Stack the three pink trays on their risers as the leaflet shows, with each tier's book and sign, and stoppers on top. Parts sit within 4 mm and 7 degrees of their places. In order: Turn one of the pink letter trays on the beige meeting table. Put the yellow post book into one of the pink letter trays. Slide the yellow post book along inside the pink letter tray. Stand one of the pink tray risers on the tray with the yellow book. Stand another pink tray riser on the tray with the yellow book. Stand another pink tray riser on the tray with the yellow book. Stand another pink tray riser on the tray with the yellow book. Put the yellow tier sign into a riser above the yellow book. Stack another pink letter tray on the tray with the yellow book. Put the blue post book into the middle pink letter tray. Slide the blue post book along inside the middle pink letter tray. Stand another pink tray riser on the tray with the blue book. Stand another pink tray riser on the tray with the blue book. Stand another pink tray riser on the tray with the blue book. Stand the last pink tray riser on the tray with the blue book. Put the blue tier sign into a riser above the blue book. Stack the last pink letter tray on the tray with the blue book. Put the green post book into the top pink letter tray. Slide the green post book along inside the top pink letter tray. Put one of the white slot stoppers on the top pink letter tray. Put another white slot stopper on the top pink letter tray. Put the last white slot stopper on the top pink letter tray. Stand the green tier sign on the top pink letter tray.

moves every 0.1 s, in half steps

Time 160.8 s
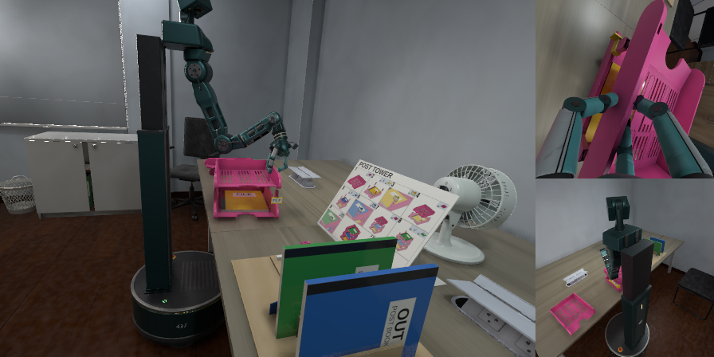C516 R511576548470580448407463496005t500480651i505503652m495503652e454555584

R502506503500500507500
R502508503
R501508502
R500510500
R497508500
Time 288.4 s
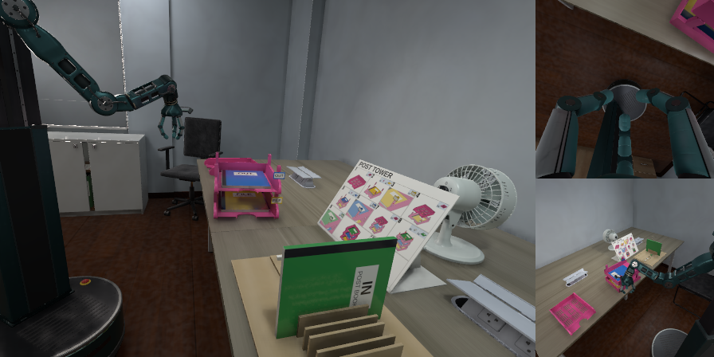C516 R388550588501600499513499401040t500471653i524514653m476514652e342515531

R498500501500498500500 B500500580
B500500583
B500500585
B500500586
B500500585
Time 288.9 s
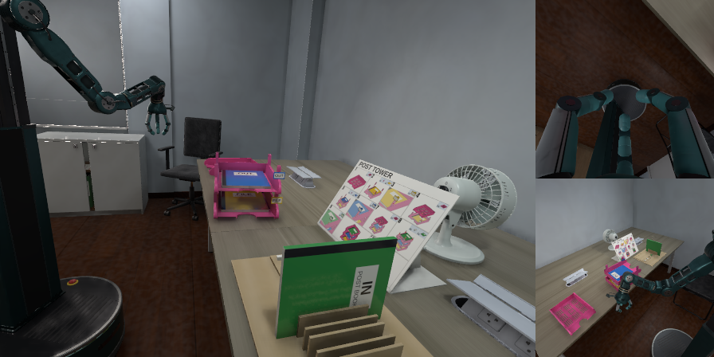C516 R359550615502600499542499409040t500471653i524514653m476514652e332515547

B500500583
B500500580
B500500575
B500500569
B500500561
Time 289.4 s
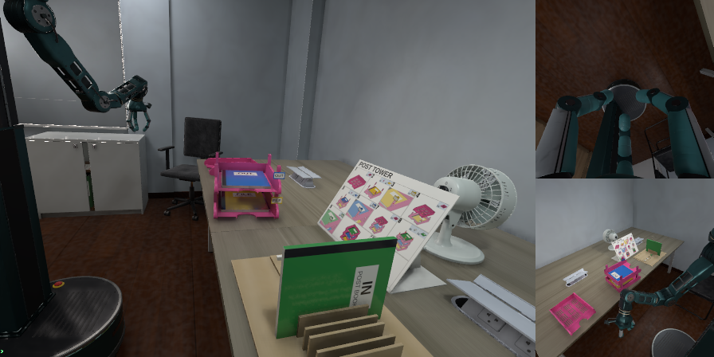C516 R326550632502600500565499424040t500471653i524514653m476514652e318515559

R502498499 B500500553
B500500544
B500500534
R502500499 B500500524
B500500513
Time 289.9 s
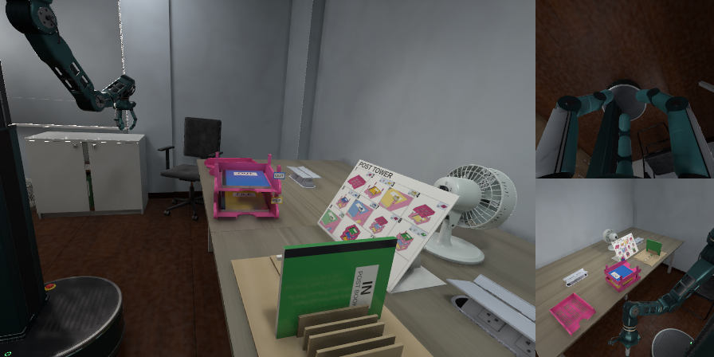C516 R307550637502600500576499434040t500471653i524514653m476514652e310515564

R504500499500502500500 B502500504
B507500500
B515500499
B524500499
B532500499
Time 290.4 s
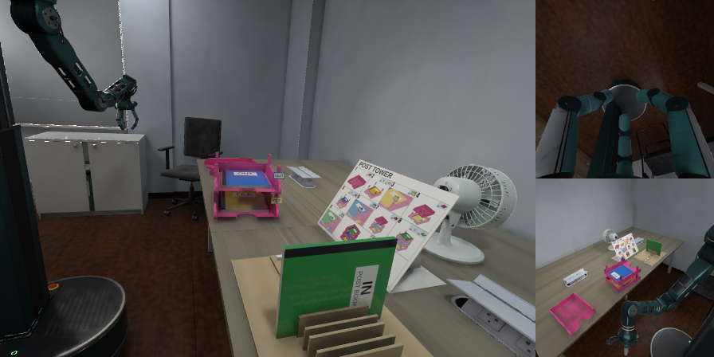C516 R310550639502600500575499434040t500471653i524514653m476514652e314515566

B539500499
B546500500
B553500500
B559500500
B564500500
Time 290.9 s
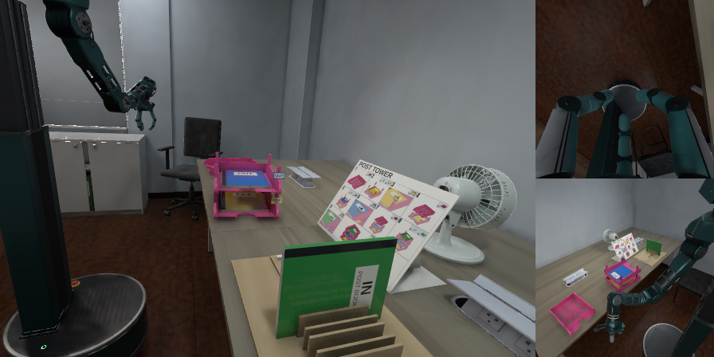C516 R334550647502600500575499434040t500471653i524514653m476514652e337515574

B568500500
B571500500
B574500499
B576500499
B576500500
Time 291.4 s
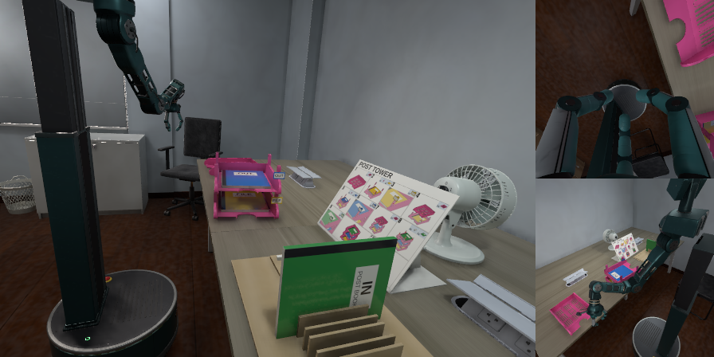C516 R369550659502600500575499434040t500471653i524514653m476514652e372515586

B576500500
B575500500
B572500500
B568500500
B564500500
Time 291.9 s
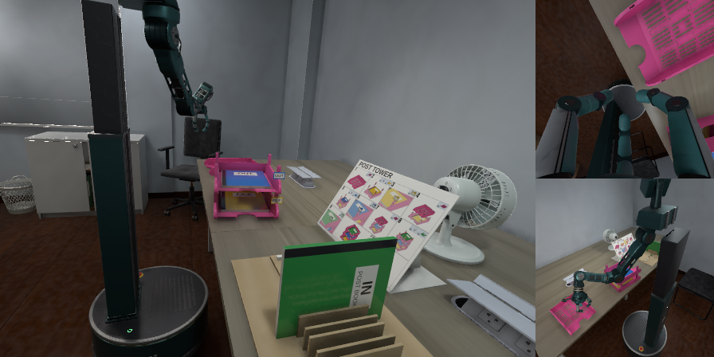C516 R405550672502600500575499434040t500471653i524514653m476514652e407515598

B560500500
B554500500
B548500500
B541500500
B534500500
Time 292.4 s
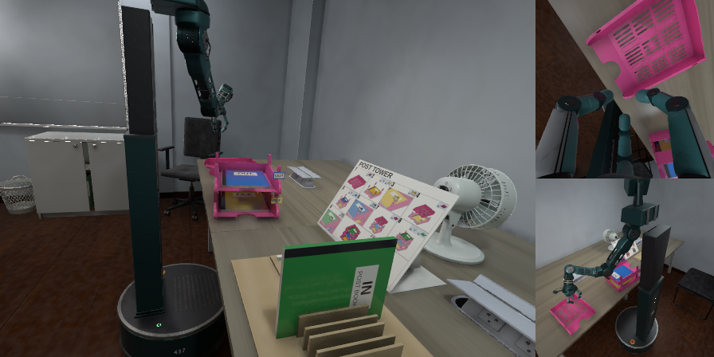C516 R430550681502600500575499434040t500471653i524514653m476514652e432515607

B526500500
B518500500
B509500500
hold
hold
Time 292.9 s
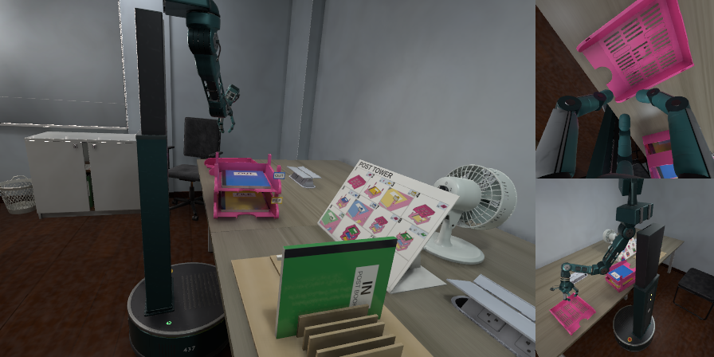C516 R438550683502600500575499434040t500471653i524514653m476514652e440515610

hold
hold
hold
R503502500499498498500
R501508494502488489500
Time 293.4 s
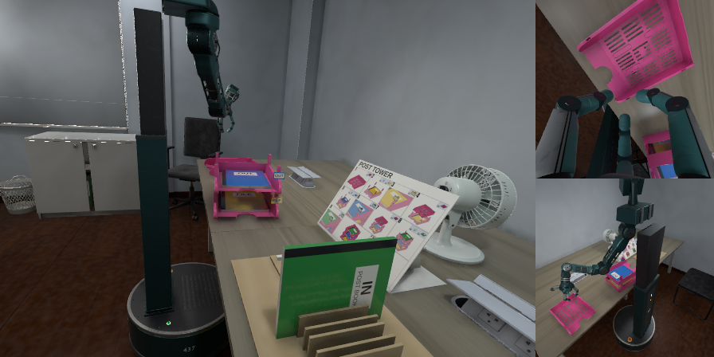C516 R437550683502600500576498435040t500471653i524514653m476514652e440515610

R500518487503472478500
R502532476505452464500
R506542471506436451500
R508550467504424445500
R510552463500418443500
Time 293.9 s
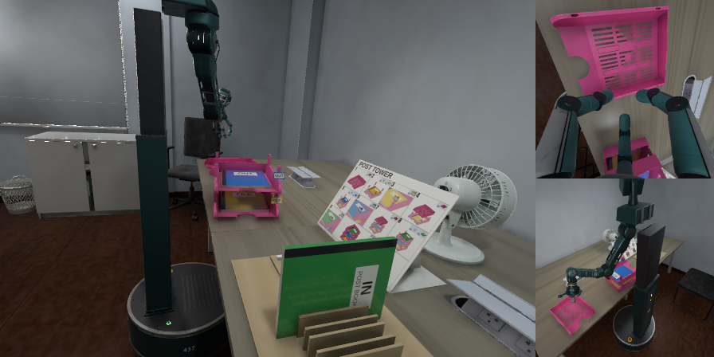C516 R439559678533594512592471472040t500471653i524514653m476514652e434520603

R511552462497414445500
R511552462492412449500
R513552463486410451500
R513552463481410454500
R514552465473410458500
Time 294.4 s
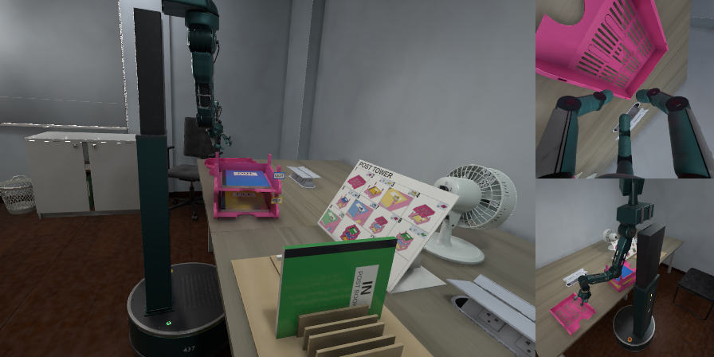C516 R443571669551576540563435542040t500471653i524514653m476514652e430528588

R515554464469412461500
R515554464463412463500
R515552464459414465500
R513548468457416469500
R513544470455422473500
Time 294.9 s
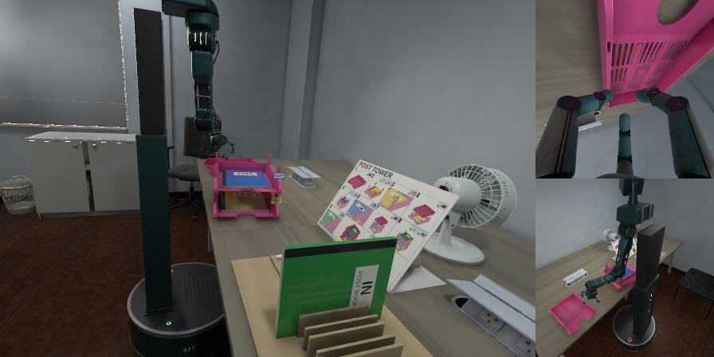C516 R447585660538577551491448585040t500471653i524514653m476514652e430531580

R513540480460436477500
R512536489468452481500
R508534501482472489500
R509528508
R507518510499498498500
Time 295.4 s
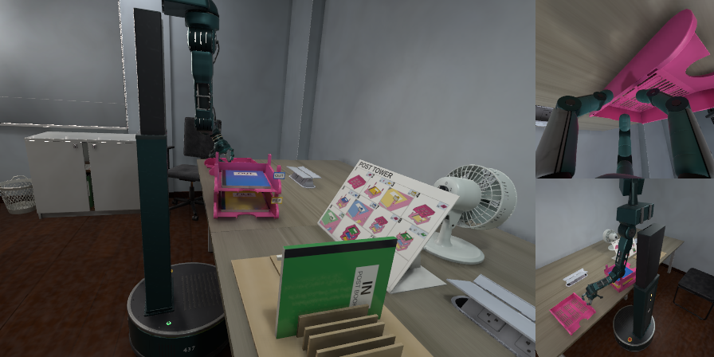C516 R449594658531584545454472584040t500471653i524514653m476514652e430530582

hold
hold
hold
hold
R508514507t500503500i498499500m502499500
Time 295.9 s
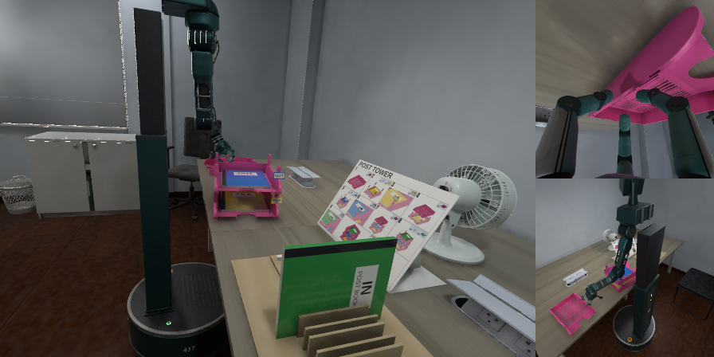C516 R450595658531584545454472584040t500472653i524514653m476514652e430530582

R514530515t500504499i495497498m504498499
R517540520t500511496i486492494m513492494
R516540521t500502499i497498499m502499499
R514536519t500507498i492495497m508495497
R512528516t500495502i507504503m494503503
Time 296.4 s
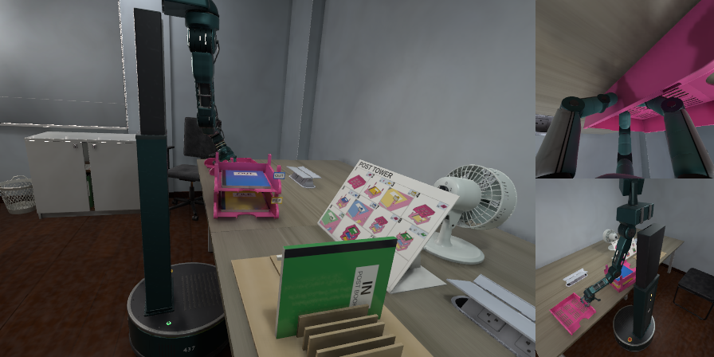C516 R454605663531584545454472584021t500480650i515509649m484509649e430527590

R506516508t500496502
Rt500494503i507504503
Rt500497501
R500500500t500499500
hold
Rt500501500
Rt500503500i497499500m501499501
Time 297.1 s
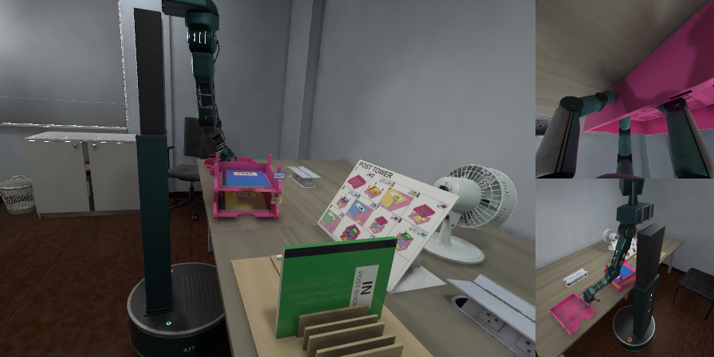C516 R454606664531584545454472584034t500474653i522513653m478513652e431526592

Rt500505500i496497500m503498501
Rt500505500m504498500
Rt500505500i495497500m505497500
Rt500500499i495497500m505497500
Rt500499500i495497500m505497500
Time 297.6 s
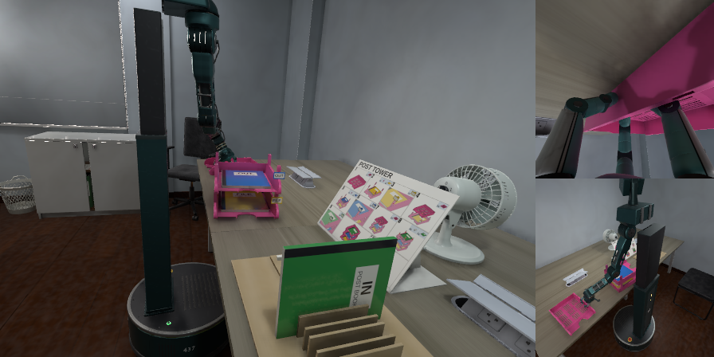C516 R454606664531584545454472584021t500479652i516509653m484509653e431526592

Rt500498500i495497500m505497500
Ri495497499m505497499
Ri495497500m505497500
Ri495497500m505497500
Ri495497500m504497500
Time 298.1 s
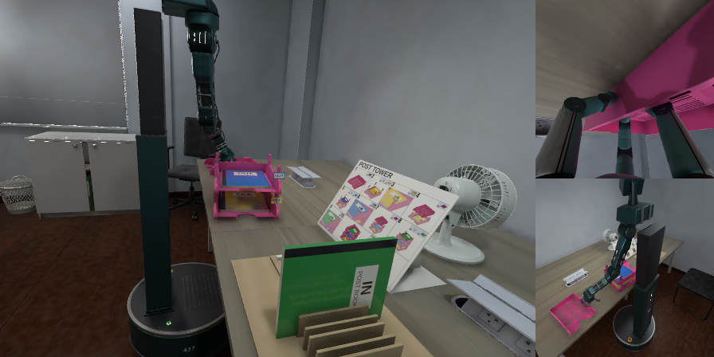C516 R454606664531584545454472584013t500478653i510506654m491505653e431526592

Ri494496499m505497500
Rt500505498i493496496m506496496
Rt500517493i481489486m518489487
Rt500526486i471483474m529483474
Rt500528484i469482471m531482471
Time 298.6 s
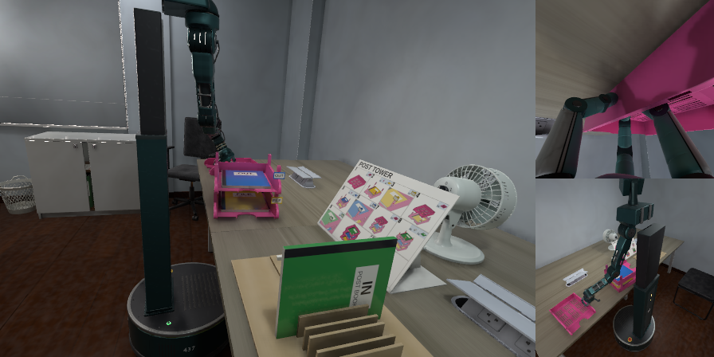C516 R454606664531584545454472584005t500480652i506503652m495503651e431526592

Rt500528484i469482471
Ri468482471
Rt500527485
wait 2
R500486500
R500470500
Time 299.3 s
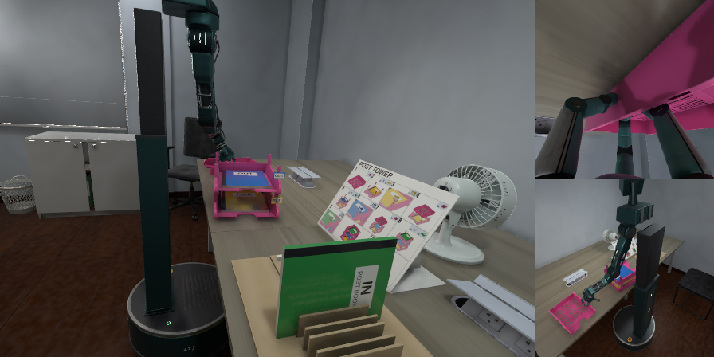C516 R454605664531584545454472584005t500480651i506503652m495503651e431526592

R500454500
R499442498
R500434500
R500434500
R500446500
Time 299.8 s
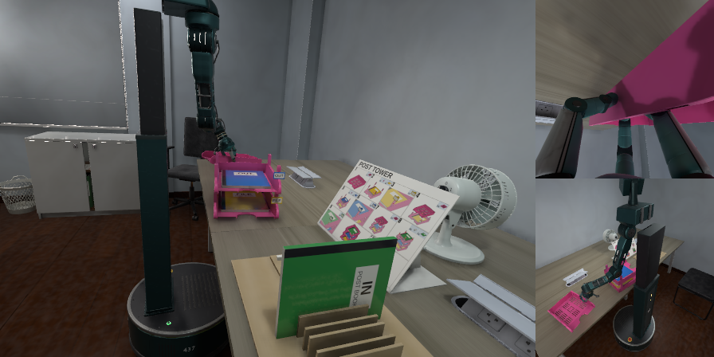C516 R454590664531584544454472584005t500480651i505503651m495503651e431528588

R500460500
R500478500
hold
hold
hold
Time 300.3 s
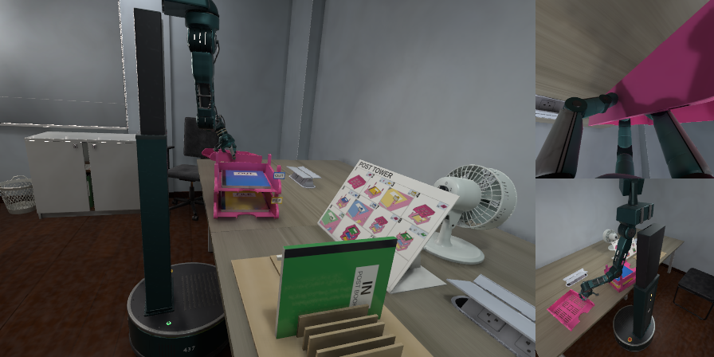C516 R454586664531584544454473584005t500480651i505503651m495503651e431528587

R500500500504502499500
hold
R500498500503500500500
hold
hold
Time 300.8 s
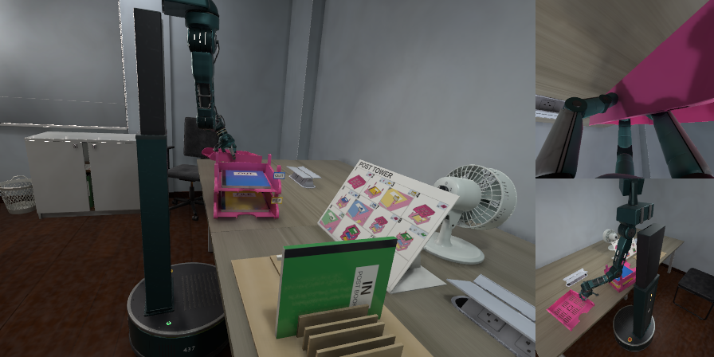C516 R454586664531584545454472584005t500480651i505503651m495503651e431528587

R516490501503492500500
R536480501504484502500
R560468500506474501500
R576460501506468501500
R588452502508462501500
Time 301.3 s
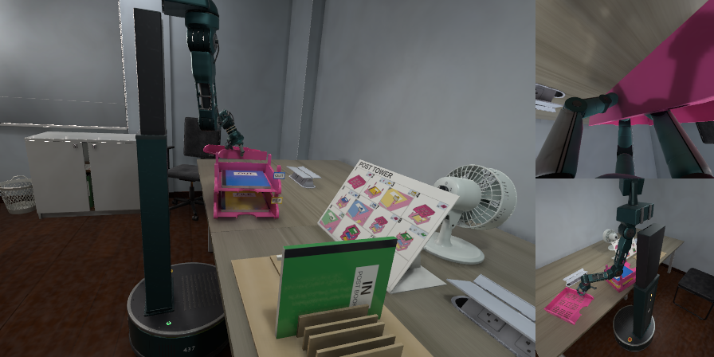C516 R467579665521583552439470573005t500480651i505503651m495503651e435530583

R595448504508458501500
R598448504507456500500
R598448504507456500500
R597448503507456500500
R598446504507454500500
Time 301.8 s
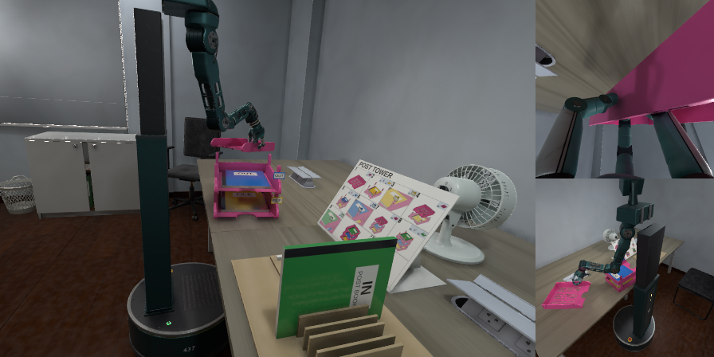C516 R491566666498580560416466543005t500480651i505503651m495503651e445529582

R598448502506454501500
R598448502506454501500
R598448502507454500500
R598446502507454500500
R597446500507452500500
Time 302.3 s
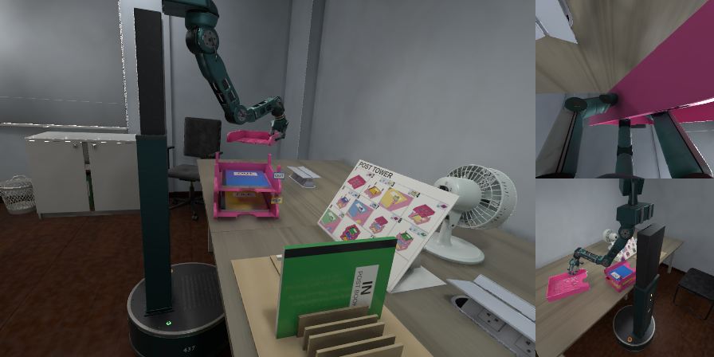C516 R516553667473578557406465503005t500480651i505503651m495503651e465520590

R594448500506452501500
R584452500504458499500
R573456501504464499500
R553468498504472499500
R538476497503480500500
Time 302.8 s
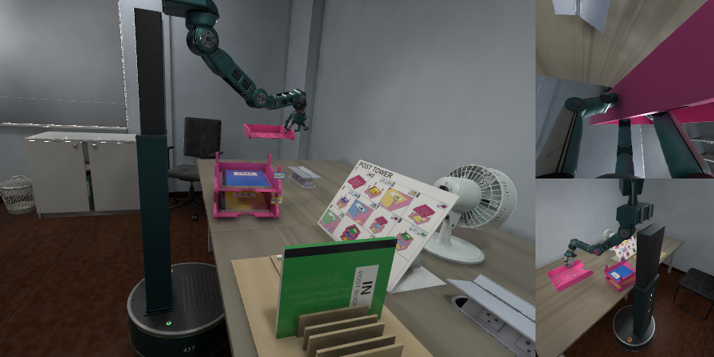C516 R534543666456576548410466471005t500480651i505503651m495503651e488500596

R518488497501490502500
R507492500
hold
hold
hold
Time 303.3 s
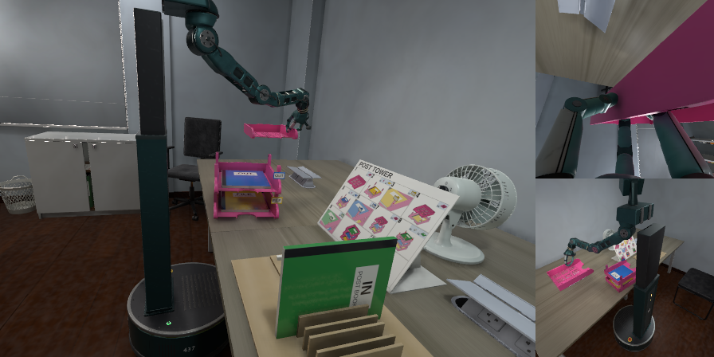C516 R536542666455576547411467469005t500480651i505503651m495503651e491496597

B499500503
R499498498500500503500 B497500508
B494500514
B492500520
R496498501 B489500526
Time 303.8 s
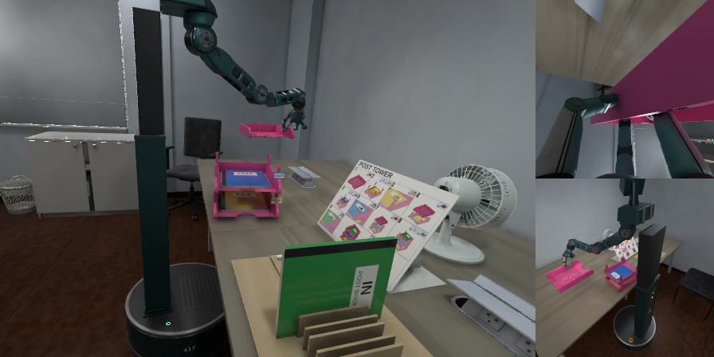C516 R528542670453576545413466465005t500480651i505503651m495503651e488495599

R496498501 B487500532
B484499538
B482499543
R497496500 B480499548
B479499552
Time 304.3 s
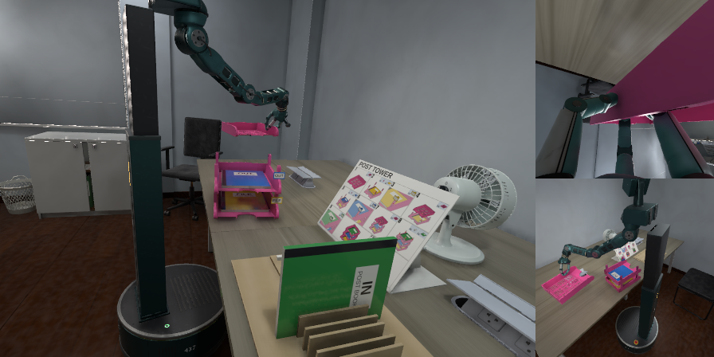C516 R501542683447576537419466453005t500480651i505503651m495503651e473496605

B477499558
R499498498 B474498562
B472498567
R496498498 B471498570
B470498573
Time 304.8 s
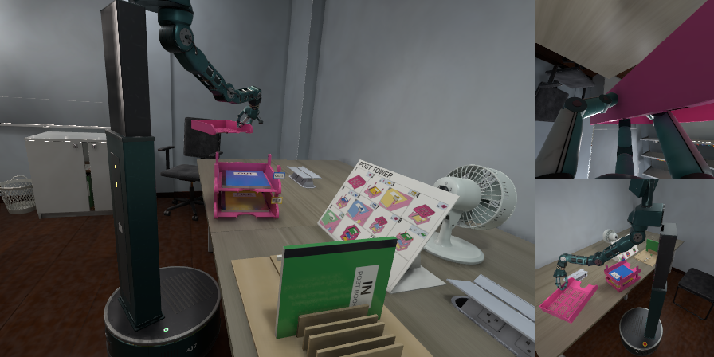C516 R455542694440576524432466435005t500480651i505503651m495503651e446496612

B468498577
B466497581
B465497583
R498496497 B465497584
B464497585
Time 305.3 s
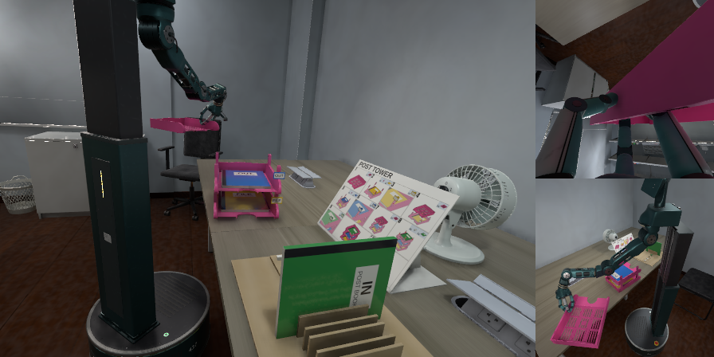C516 R396542692435576505454466418005t500480651i505503651m495503651e412496611

B463497589
B463497590
B463496591
B462496591
B462496591
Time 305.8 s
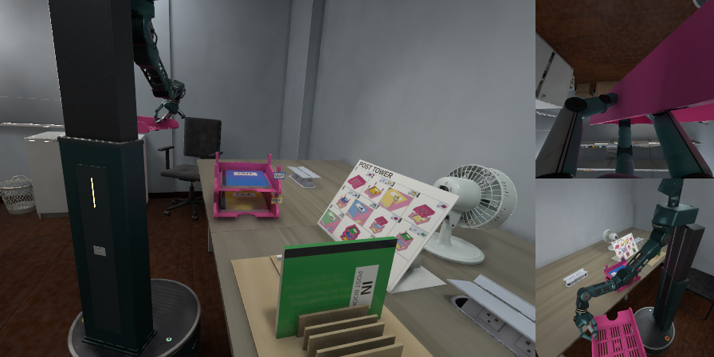C516 R334542669437576484483466408005t500480651i505503651m495503651e376496598

B463496589
B463496589
B463496587
B464497586
B465497583
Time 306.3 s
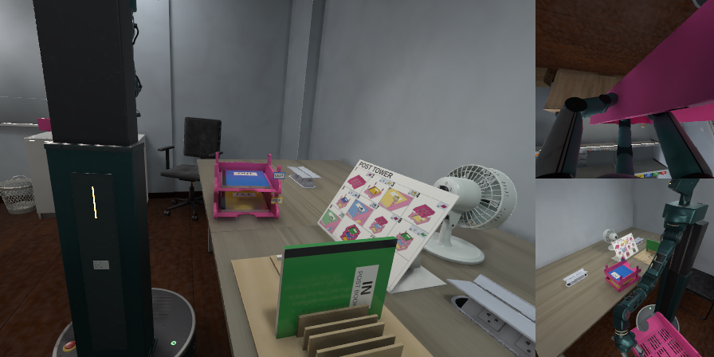C516 R284542629445576465512466407005t500480651i505503651m495503651e346496575

B466497582
B467497580
B468497577
B469497573
B471497569
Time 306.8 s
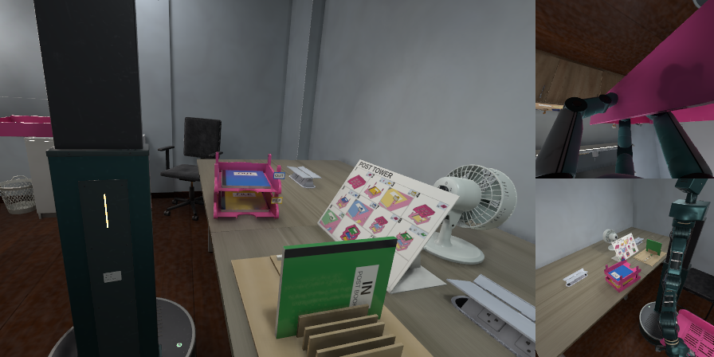C516 R252542582457576451538466414005t500480651i505503651m495503651e327496547

B473497565
B475498560
R502498503 B477498555
B479498550
R502498503 B481498546
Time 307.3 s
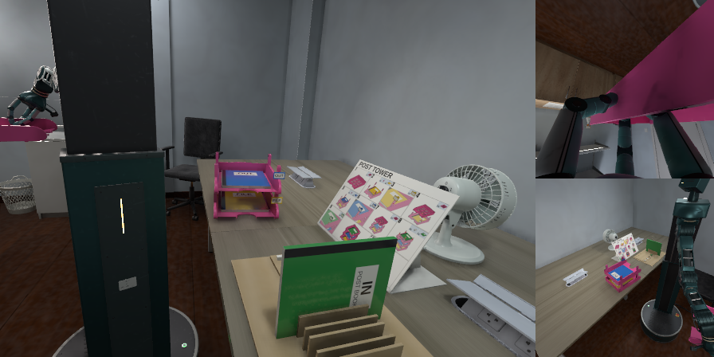C516 R238542543468576443555466424005t500480651i505503651m495503651e318496523

B483498540
B485498535
B487498530
B489499524
R502498503 B492499518
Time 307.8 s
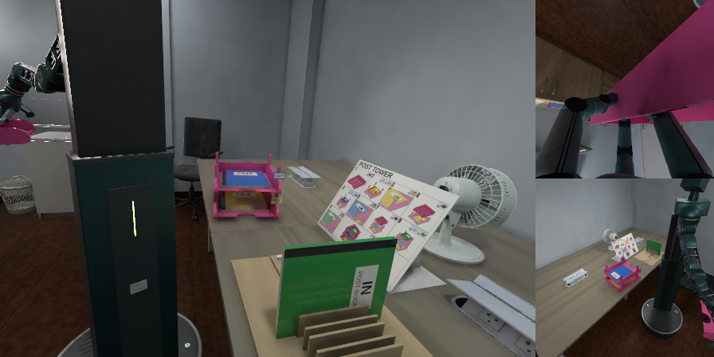C516 R234542520475576440563466430005t500480651i505503651m495503651e315496508

B495499514
B497499510
R500500503 B499499504
B500499498
R501498502 B500499492
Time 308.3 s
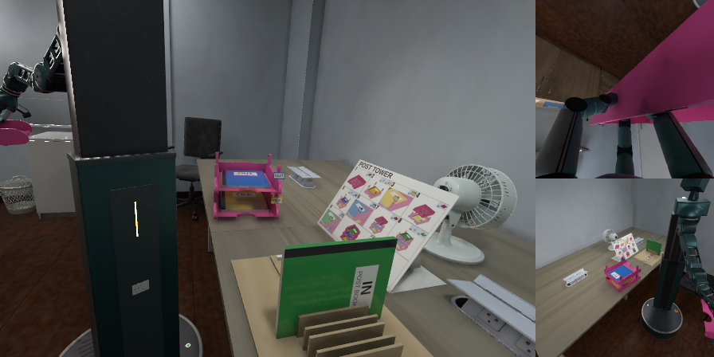C516 R234542518476576440564466431005t500480651i505503651m495503651e315495506

B498499486
B497499479
B497499472
R503498500 B497499465
R502498503 B496499461
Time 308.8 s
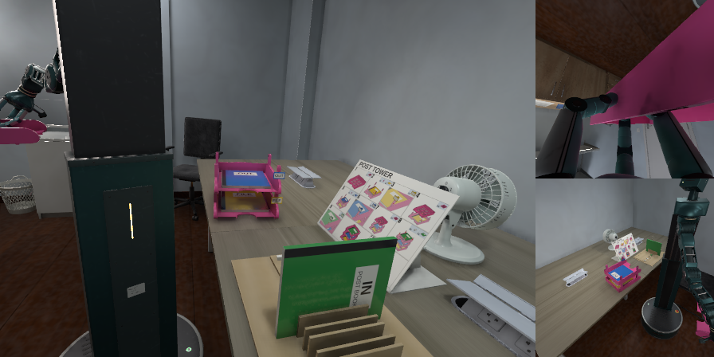C516 R241542531470576442558466426005t500480651i505503651m495503651e320496510

B495499456
B495499450
B494499444
R503498500 B493499440
B493499435
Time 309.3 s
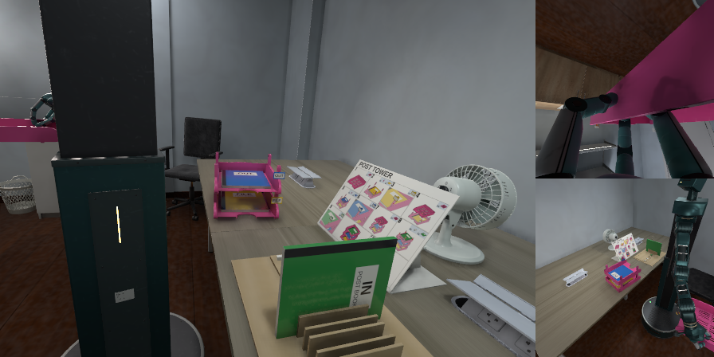C516 R260542555460576449544466417005t500480651i505503651m495503651e333495520

B492499429
R503498500 B492499425
B491499421
B491499417
R502498499497500500500 B491499415
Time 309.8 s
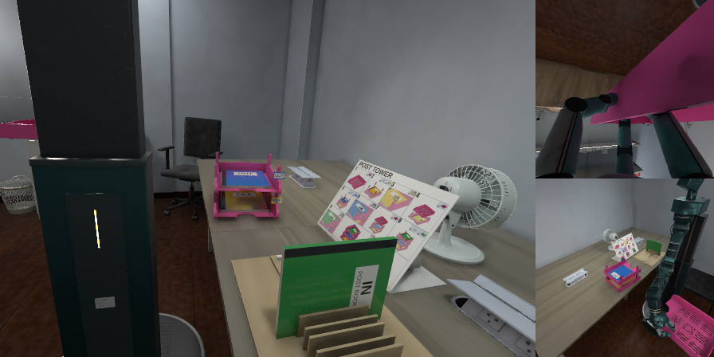C516 R293542582448576461520466408005t500480651i505503651m495503651e354495529

B491499411
B490499409
B490499407
B490499405
B490499404
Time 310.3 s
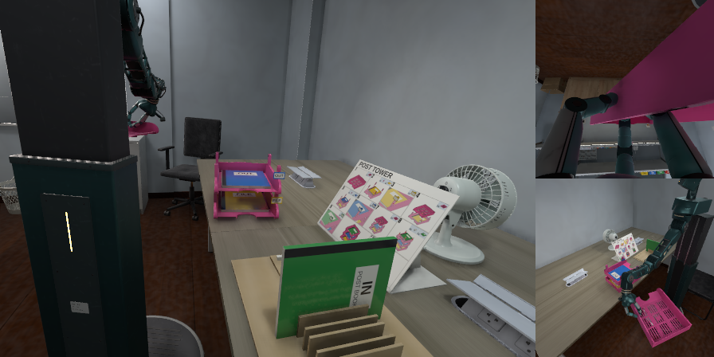C516 R339542602439576478491466406005t500480651i505503651m495503651e381495533

B489499403
B490499402
B490499401
B490499402
R502498499 B490499404
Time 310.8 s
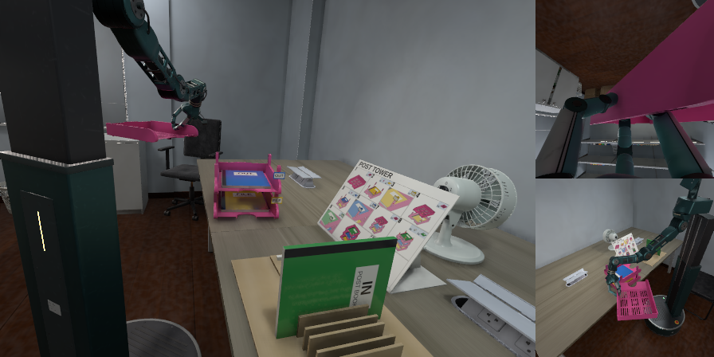C516 R392542607435576499462466414005t500480651i505503651m495503651e410495528

B490499405
B490499406
B490499408
B490499410
R499498498 B490499413
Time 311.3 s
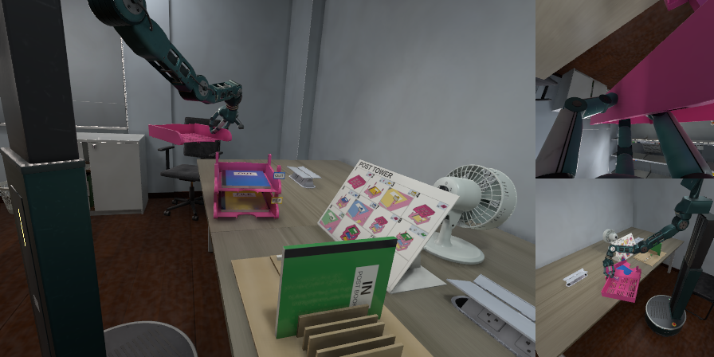C516 R441542595438576518438466430005t500480651i505503651m495503651e434495515

B491499416
B491499420
B491499425
B491499429
R497498500 B492499433
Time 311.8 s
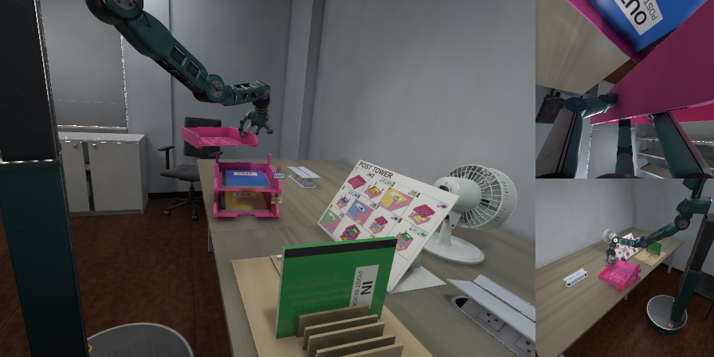C516 R478542574444576534422466448005t500480651i505503651m495503651e451495498

B492498438
B493498444
B494498449
R498498501 B494498455
B495498462
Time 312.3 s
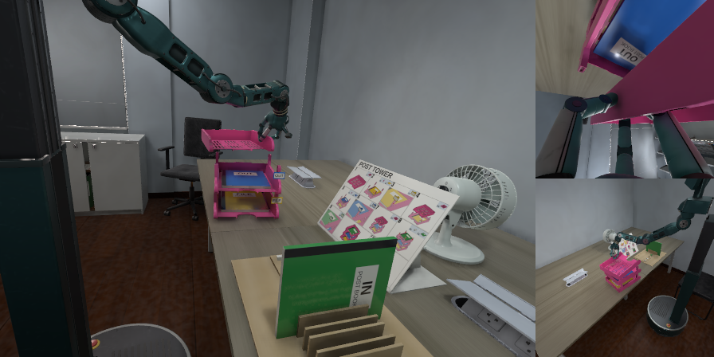C516 R499542555451576543414466462005t500480651i505503651m495503651e460495484

B495498467
B496498473
B497498480
R497498500 B498498486
R498498501 B499498493
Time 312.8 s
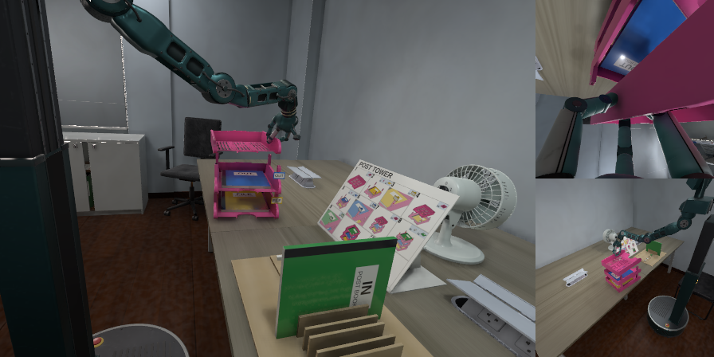C516 R507542545455576547411466469005t500480651i505503651m495503651e463495477

hold
hold
hold
hold
R499498498
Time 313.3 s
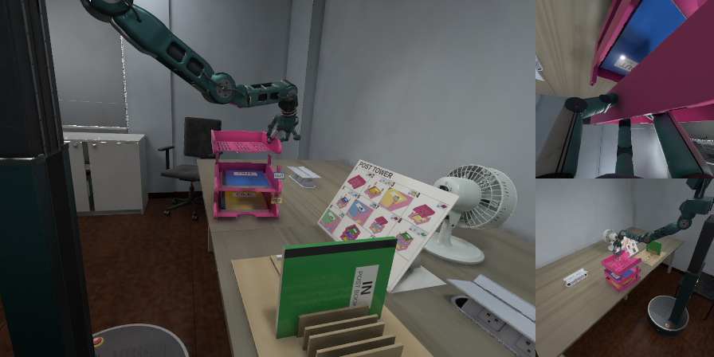C516 R507542545455576547411466470005t500480651i505503651m495503651e463495476

hold
hold
R512498486500502503500 B500500500
R524500472500504503500
R528512467501506502500
R521526472501506502500
